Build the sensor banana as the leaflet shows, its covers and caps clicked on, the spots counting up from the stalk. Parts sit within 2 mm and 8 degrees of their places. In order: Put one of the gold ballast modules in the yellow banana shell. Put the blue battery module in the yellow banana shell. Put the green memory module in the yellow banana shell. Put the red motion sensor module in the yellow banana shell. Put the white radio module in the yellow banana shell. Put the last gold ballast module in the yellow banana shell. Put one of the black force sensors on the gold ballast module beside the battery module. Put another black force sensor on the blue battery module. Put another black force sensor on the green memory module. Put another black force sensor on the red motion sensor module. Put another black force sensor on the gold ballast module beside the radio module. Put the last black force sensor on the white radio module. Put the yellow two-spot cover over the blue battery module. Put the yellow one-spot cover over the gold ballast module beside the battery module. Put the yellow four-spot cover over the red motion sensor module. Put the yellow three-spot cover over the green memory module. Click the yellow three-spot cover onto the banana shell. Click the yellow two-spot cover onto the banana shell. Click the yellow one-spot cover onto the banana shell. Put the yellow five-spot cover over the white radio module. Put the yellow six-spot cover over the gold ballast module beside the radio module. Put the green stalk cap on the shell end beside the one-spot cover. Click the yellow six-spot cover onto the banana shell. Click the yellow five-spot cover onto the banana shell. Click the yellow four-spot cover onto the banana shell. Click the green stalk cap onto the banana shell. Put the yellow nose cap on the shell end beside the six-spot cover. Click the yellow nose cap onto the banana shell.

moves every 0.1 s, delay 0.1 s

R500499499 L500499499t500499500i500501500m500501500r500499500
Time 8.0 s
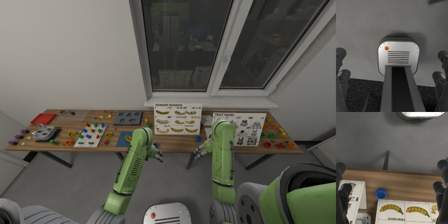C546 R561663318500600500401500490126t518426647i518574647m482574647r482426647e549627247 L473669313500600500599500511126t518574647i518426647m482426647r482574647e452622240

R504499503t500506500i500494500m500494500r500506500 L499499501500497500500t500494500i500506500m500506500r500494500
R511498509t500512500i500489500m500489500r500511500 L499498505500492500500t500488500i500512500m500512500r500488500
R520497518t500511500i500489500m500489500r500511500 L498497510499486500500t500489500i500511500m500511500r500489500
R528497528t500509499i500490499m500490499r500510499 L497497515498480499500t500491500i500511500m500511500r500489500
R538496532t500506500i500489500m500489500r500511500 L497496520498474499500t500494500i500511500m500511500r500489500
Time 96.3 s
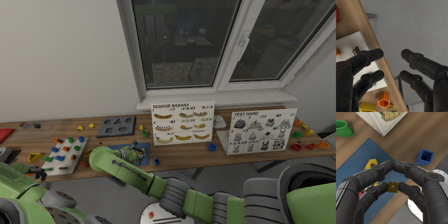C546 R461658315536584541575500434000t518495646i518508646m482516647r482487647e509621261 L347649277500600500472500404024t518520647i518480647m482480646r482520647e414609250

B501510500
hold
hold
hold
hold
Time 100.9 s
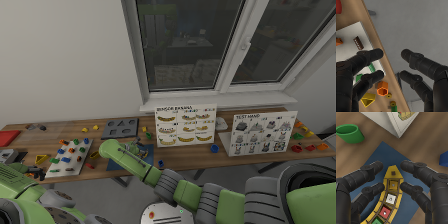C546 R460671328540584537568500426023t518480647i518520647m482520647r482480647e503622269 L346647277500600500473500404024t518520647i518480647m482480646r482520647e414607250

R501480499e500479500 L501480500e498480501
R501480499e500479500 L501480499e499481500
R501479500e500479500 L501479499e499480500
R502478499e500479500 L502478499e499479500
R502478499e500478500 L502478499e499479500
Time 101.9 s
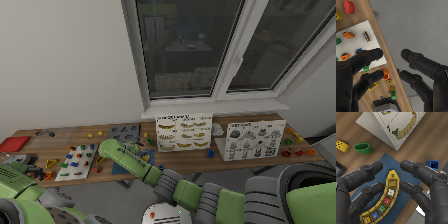C546 R460671328540584537568500426023t518480647i518520647m482520647r482480647e504622269 L346647277500600500472500404024t518520647i518480647m482480646r482520647e414607250

R501479499e499479500 L502479499e499481500
R501482499e500480500 L501482499e499482500
R501488499e500483500 L501487499e499486500
R501494499e500490500
hold
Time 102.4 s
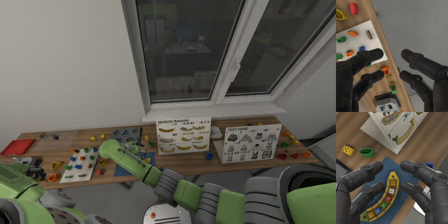C546 R460672328540584537568500426023t518480647i518520647m482520647r482480647e504623269 L346649277500600500472500404024t518520647i518480647m482480646r482520647e414609250

hold
hold
hold
R510497500500500501500 L508496504500503501500t500499499i500501500m500501500r500499500
R520495501499500502500e507504499 L516495512499507502500e512495503
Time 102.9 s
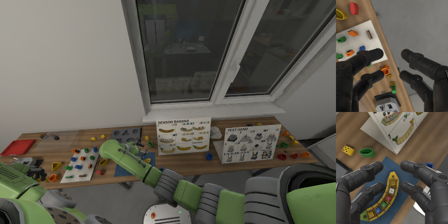C546 R462672328540584537568500426023t518480647i518520647m482520647r482480647e505624269 L347649278500600500471500404024t518520647i518480647m482480646r482520647e416609250

R533493502498500503500e525510496 L527493521498512503500t500499500e508496502
R543491503498500503500 L536491527498515504500
R552490504497500503500 L543490533499517505500
R557487505496500504500 L546490537499519505500
R559487507496500504500 L545491539499518505500
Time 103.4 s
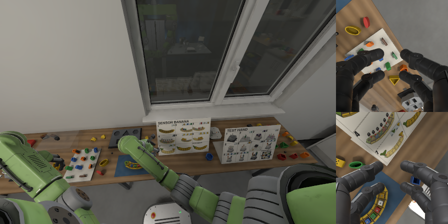C546 R484669330533589532568501427023t518480647i518520647m482520647r482480647e524631264 L365646294491600498445493417022t518519647i518481647m482481646r482519647e429611252

R558487509495501503500 L544492540500517504500
R556487514495501503500 L544493541500516503500
R555487519496500504500 L545493541500515503500
R555487523496500504500 L547493539500514504500
R555488523496501503500 L550493535501513503500
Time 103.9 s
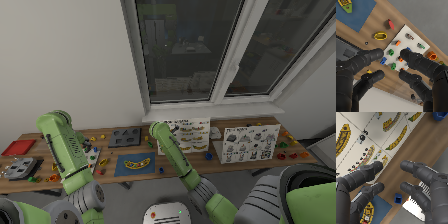C546 R515662339525594524568501427023t518480647i518520647m482520647r482480647e538631263 L390642317482598500424486437022t518519647i518481647m482481646r482519647e438611257

R556488523497501503500 L553494531501513503500
R556488521497500503500 L555496528501513503500
R557489518497500503500 L556498525502513503500
R557489516497500503500 L557499522502512502500
R557489512497500503500 L559501516502512502500
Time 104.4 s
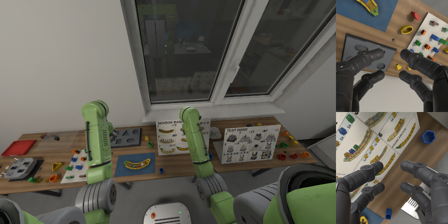C546 R545656350519597518568500426023t518480647i518520647m482520647r482480647e545627270 L419640333476597507412482456022t518519647i518481647m482481646r482519647e446612259

R558489507497500503500 L559502508502513503500
R559489499497500503500 L560503496502514503500
R558488492497500503500 L558502486502514502500
R557488487497500503500 L557502477502515502500
R556488484497500503500 L555503474502516503500
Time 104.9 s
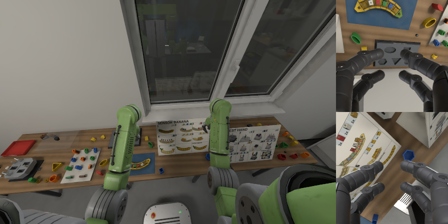C546 R576651349511599511568501427023t518480647i518520647m482520647r482480647e555621273 L451642330473595517405477480022t518519647i518481647m482481646r482519647e454616251

R556488485497501503500 L555505476503518503500
R556488487497501503500 L555505480503519503500
R556488489496500503500 L551505490503518503500
R555487491496500504500 L544504499503516502500
R550488492496500503500 L532502502502512501500
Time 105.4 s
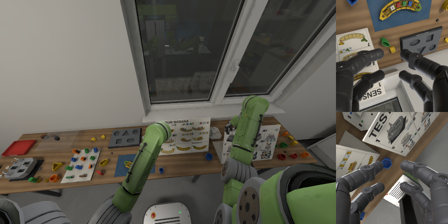C546 R607644343503600504568501426023t518480647i518520647m482520647r482480647e569610279 L480644324474591532405470510022t518519647i518481647m482481646r482519647e458620246

R542489493497500502500 L521501502501508500500
R529491494498500502500 L510500501501504500500
R518493495499500501500
R508496496 L498499498
hold
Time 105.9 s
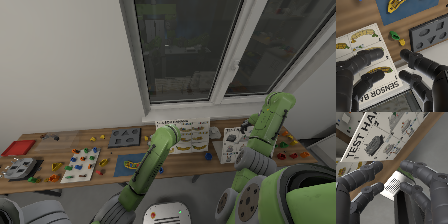C546 R622641340499600500568501426023t518480647i518520647m482520647r482480647e577603282 L485645324476591535406469517022t518519647i518481647m482481646r482519647e459621246

R499499499
hold
hold
hold
R498499499
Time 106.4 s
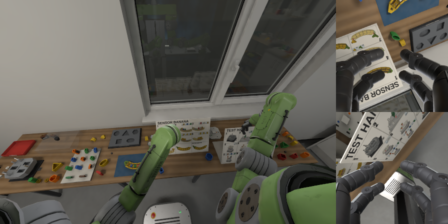C546 R622641341500600501568501426023t518480647i518520647m482520647r482480647e578603282 L486645324476591535406469517022t518519647i518481647m482481646r482519647e459621246

hold
hold
R498498498
hold
R499499499
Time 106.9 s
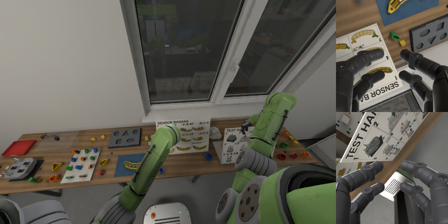C546 R622641341500600501568501426023t518480647i518520647m482520647r482480647e577603282 L486645324476591535406469517022t518519647i518481647m482481646r482519647e459621246

B500499500
B501495500
B502489500
B503483500
B504477500
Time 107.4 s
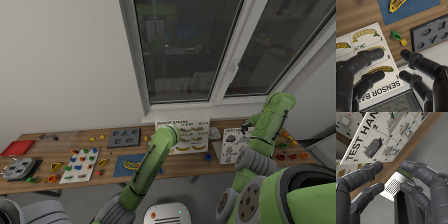C546 R623640341500600501568500426023t518480647i518520647m482520647r482480647e579603283 L486645325477591535406469517022t518519647i518481647m482481646r482519647e461621247

B505472499
B505467499
B506463500
B507458500
B508455499
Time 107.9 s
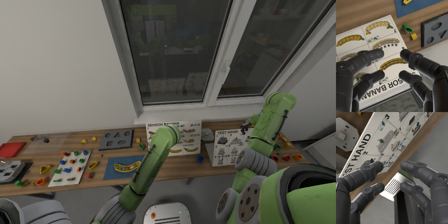C546 R622641341500600501568501426023t518480647i518520647m482520647r482480647e578603282 L486644325476591535406469517022t518519647i518481647m482481646r482519647e460621247

B509451499
B509448499
B509445499
B510442499
B510441500
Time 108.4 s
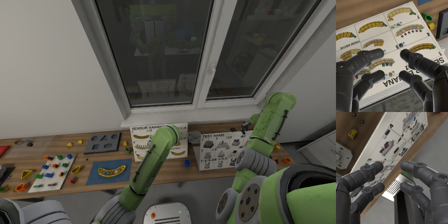C546 R622641341500600501568501426023t518480647i518520647m482520647r482480647e578603282 L486645324476591535406469517022t518519647i518481647m482481646r482519647e460621247

B510441500
B510441499
B510440499
B510441499
B510443499
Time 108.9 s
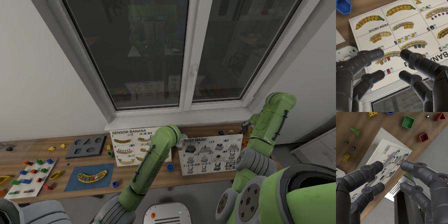C546 R622641341500600501568501426023t518480647i518520647m482520647r482480647e577603282 L485645324476591535406469517022t518519647i518481647m482481646r482519647e459621246

B510445499
B509446499
B508449500
B508453500
B507458499
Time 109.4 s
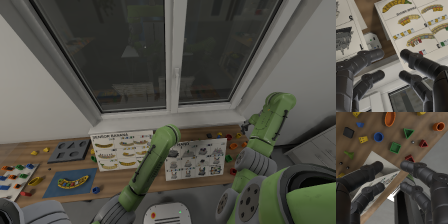C546 R621641340500600501568501426023t518480647i518520647m482520647r482480647e576603282 L485644324476591535406469517022t518519647i518481647m482481646r482519647e458621246

B506462499
B506466500
B506471500
B504476500
B503481500
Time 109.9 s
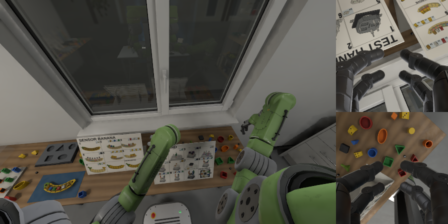C546 R621641340500600501568501426023t518480647i518520647m482520647r482480647e576603282 L485645324476591535406469517022t518519647i518481647m482481646r482519647e458621246

B502487500
B501493499
B502496500
B507492500
B515482500
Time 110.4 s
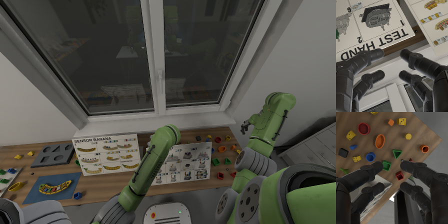C546 R622640341500600501568501426023t518480647i518520647m482520647r482480647e578603283 L485644325476591535406469516022t518519647i518481647m482481646r482519647e460621248

B523471500
B530463500
R508506505499500501500 B535457500
B539453500
B539452501
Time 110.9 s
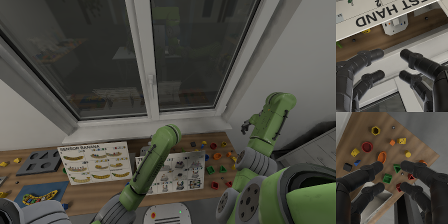C546 R622641341500600500568501426023t518480647i518520647m482520647r482480647e577603282 L485645325476591535406469517022t518519647i518481647m482481646r482519647e459621246

B538453501
B534457500
B530464500
B523472500
B516481500
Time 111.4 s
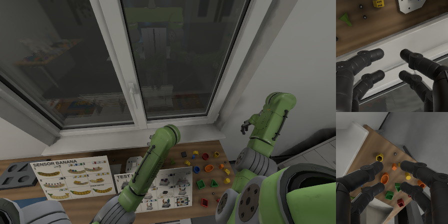C546 R621641340500600500568500426023t518480647i518520647m482520647r482480647e576603281 L485645324476591535406469517022t518519647i518481647m482481646r482519647e457621245

B507491500
hold
hold
hold
hold
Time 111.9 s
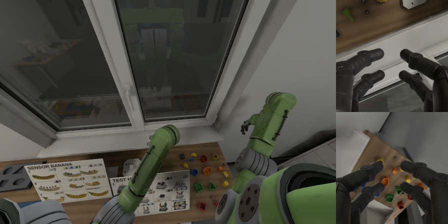C546 R622640341500600501568500426023t518480647i518520647m482520647r482480647e578603283 L485644324476591535406469516022t518519647i518481647m482481646r482519647e460621247

hold
hold
hold
hold
hold
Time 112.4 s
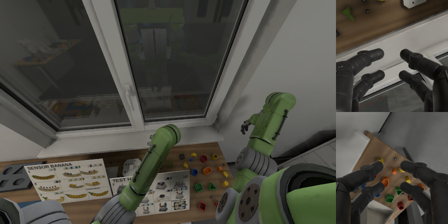C546 R622641340500600500568500426023t518480647i518520647m482520647r482480647e577603281 L485645324476591535406469517022t518519647i518481647m482481646r482519647e458621246

L497508494496500499500
L498518491492500499500
R500500500 L499530488486500499500
L499540486481500498500
L498545487476500497500
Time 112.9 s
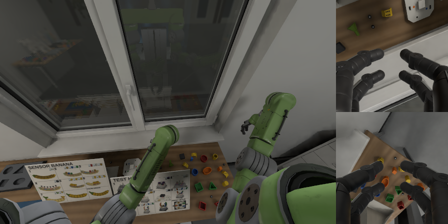C546 R622641341500600500568500426023t518480647i518520647m482520647r482480647e578603282 L485657319478596516406475522022t518519647i518481647m482481646r482519647e459621248

L498547490472500497500
L498549492471500497500
L499549492471500496500
L500549491474500496500
L500549492480500497500
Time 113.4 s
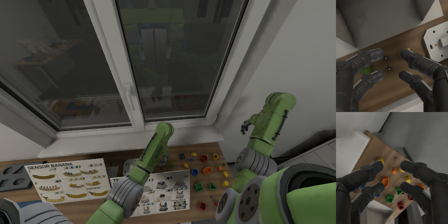C546 R622641341500600500568500426023t518480647i518520647m482520647r482480647e577603282 L485684313483592464405495531022t518519647i518481647m482481646r482519647e464622265

L499545495488500498500
L499538498495500499500
L499535501
L499533502
L499527503
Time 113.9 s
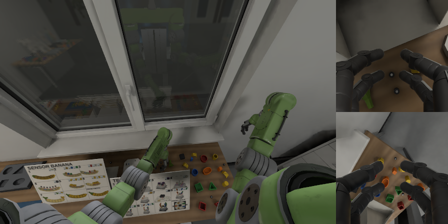C546 R622641340500600500568500426023t518480647i518520647m482520647r482480647e577603282 L485706312484586451405500531022t518519647i518481647m482481646r482519647e467629274

L499521503
L499511501
L499503499
hold
hold
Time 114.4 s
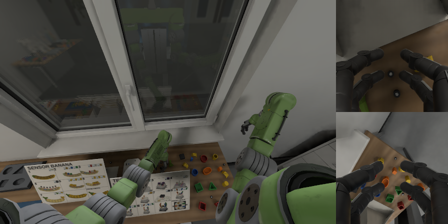C546 R622641340500600500568500426023t518480647i518520647m482520647r482480647e577603282 L485712313484587453405500531022t518519647i518481647m482481646r482519647e467631276

L500505499
L500511500
L500515501
L500517500
L500515500
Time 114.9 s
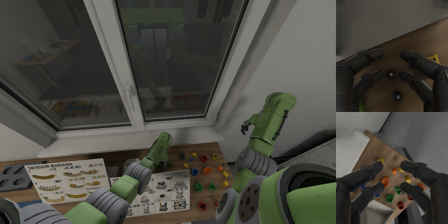C546 R622641340500600500568500426023t518480647i518520647m482520647r482480647e577603282 L486718313484586452405500531022t518519647i518481647m482481646r482519647e469630279

L499511499501499499500
L499505499
hold
hold
hold
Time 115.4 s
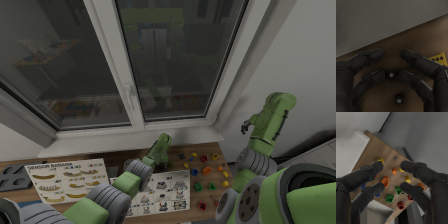C546 R622641340500600500568500426023t518480647i518520647m482520647r482480647e577603282 L486721314485587453405500530022t518519647i518481647m482481646r482519646e469630281

hold
Lt500494500i500505500m500504500r500496500
hold
Lt500494500i500505500m500504500r500495500
Lt500494500i500506500m500504500r500495500
Lt500494500i500505500m500504500r500495500
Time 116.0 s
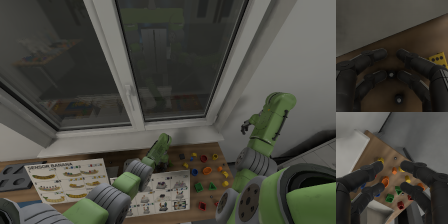C546 R622641340500600500568500426023t518480647i518520647m482520647r482480647e577603282 L486721314485587453405500530009t518511647i518486647m482486646r482515647e469630280

Lt500494500i500506500m500504500r500495500
Lt500495500i500506500m500505500r500495500
Li500506500m500499500r500499500
Lt500498498i500504498m500504498r500495498
Lt500497498i500505497m500505498r500493498
Lm500506498r500494498
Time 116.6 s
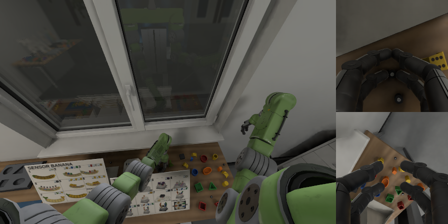C546 R622641340500600500568500426023t518480647i518520647m482520647r482480647e577603282 L486721314485587453405500530000t519505647i518493646m482488646r482513647e469630280

Lr500494498
Li500504498
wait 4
L499497498
L499494498
L499493499
L499493499
L499495498
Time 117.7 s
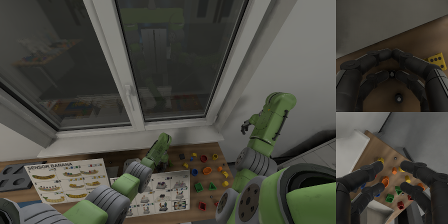C546 R622641340500600500568500426023t518480647i518520647m482520647r482480647e577603282 L486719314485587453405500530000t519505647i518493646m482488646r482513647e468631279

hold
hold
hold
L499490499i500503498
L499479499
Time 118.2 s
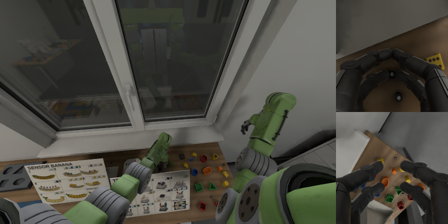C546 R622641340500600500568500426023t518480647i518520647m482520647r482480647e577603282 L486717313485587453405500530000t519505646i518492646m482488646r482513647e468631277

L499469498
L499460496
L500452494500501501500
L500447494503501501500
L499445500510500501500
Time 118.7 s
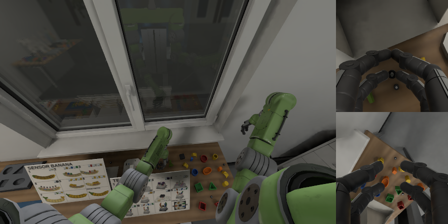C546 R622641340500600500568500426023t518480647i518520647m482520647r482480647e577603282 L486694312485589456405499531000t519505646i518492646m482488646r482513647e465627269

L498445505517500502500
L499447506523500503500
L499449505527500503500
L498451504528500504500
L499452503528499504500
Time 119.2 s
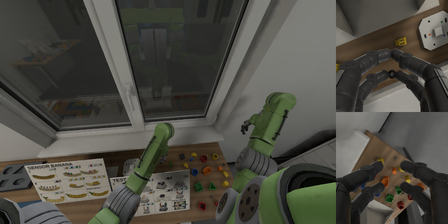C546 R622641340500600500568500426023t518480647i518520647m482520647r482480647e577603282 L485666317481598499405482526000t519505646i518492646m482488646r482513647e460624252

L499453503525500503500
L499456503521500503500
L499466503516500502500
L499478502511500501500
L499488501506500501500
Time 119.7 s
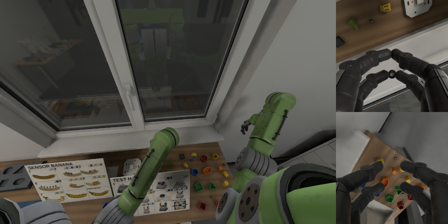C546 R622641341500600500568500426023t518480647i518520647m482520647r482480647e577603282 L485646320478591534406470517000t519505646i518492646m482488646r482513647e458624244

L499496499
Le495477493
hold
hold
B496505500
B488515500
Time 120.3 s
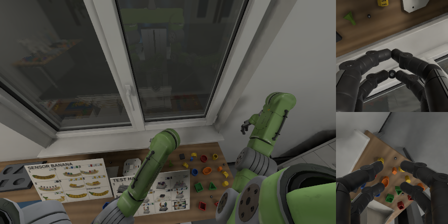C546 R622641340500600500568500426023t518480647i518520647m482520647r482480647e577603281 L485645320477591535406469517000t519505646i518492646m482488646r482513647e457624243

B479526500
B472534500
B467541500
B463546500
B461548500
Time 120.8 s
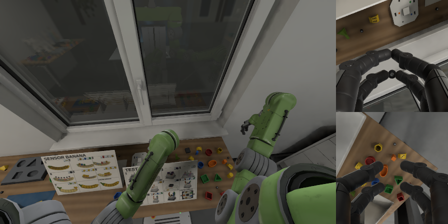C546 R621641340500600501568500426023t518480647i518520647m482520647r482480647e577603282 L484645319477591535406470517000t519505646i518492646m482488646r482513647e457624243

B462546500
B465543499
B470538499
B476531500
B483521500
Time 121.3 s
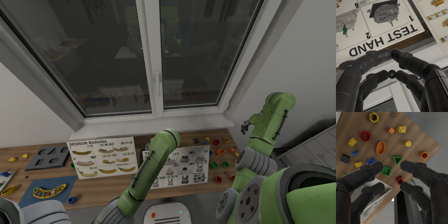C546 R622641341500600501568500426023t518480647i518520647m482520647r482480647e579603284 L486645320477591535406470517000t519505646i518492646m482488646r482513647e459624245

B491511500
B497508500
B500516500
B501530501
B500543501
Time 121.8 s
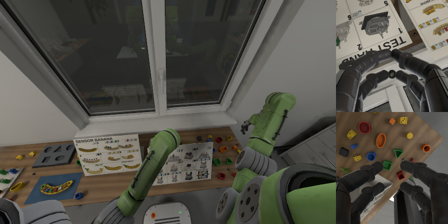C546 R620643340499600500568501426023t518480647i518520647m482520647r482480647e573603282 L483645320476591535407469517000t519505646i518492646m482488646r482513647e453624243

B500551501
B500553501
B500550501
B499540501
B500525500
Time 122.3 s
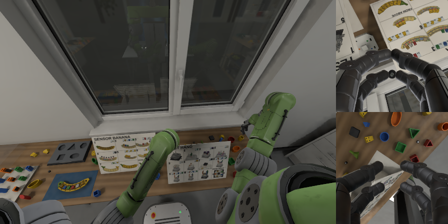C546 R624640341501600500568500426023t518480647i518520647m482520647r482480647e582603283 L487645320478591535406471517000t519505646i518492646m482488646r482513647e462624245

B500510500
hold
hold
hold
Li500505498
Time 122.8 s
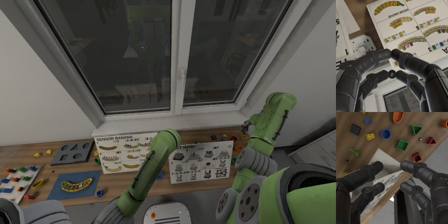C546 R621642340499600500568501426023t518480647i518520647m482520647r482480647e575603282 L484645320476591535406469517000t519505646i518492646m482488646r482513647e455624244

hold
Li500504498
hold
Li500504499
hold
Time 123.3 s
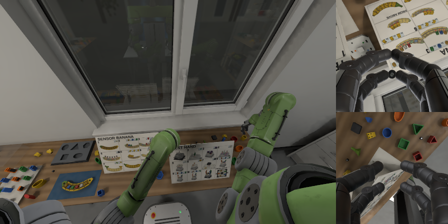C546 R622641341500600500568500426023t518480647i518520647m482520647r482480647e578603282 L485645320477591535406470517000t519505646i518492646m482488646r482513647e458624244

hold
hold
Li500504498
hold
hold
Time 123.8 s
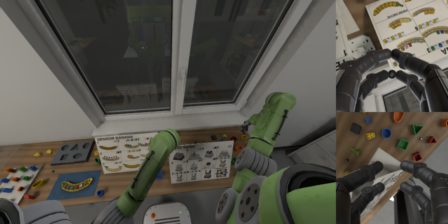C546 R622641341500600500568500426023t518480647i518520647m482520647r482480647e578603282 L485645320477591535406470517000t519505646i518492646m482488646r482513647e458624244

hold
L491500502498503500500
L480500507496506500500
L467500512494509499500
L456500516493511499500
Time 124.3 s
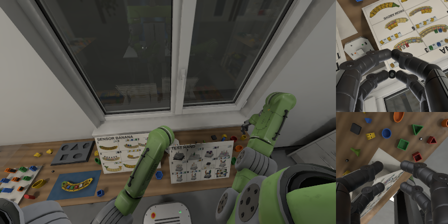C546 R622641341500600500568501426023t518480647i518520647m482520647r482480647e577603282 L477645323480593532408471526000t519505646i518492646m482488646r482513647e455624244

L447500521492513500500
L443500525492513501500
L444499527492512501500
L444500528493511502500
L442502525494510502500
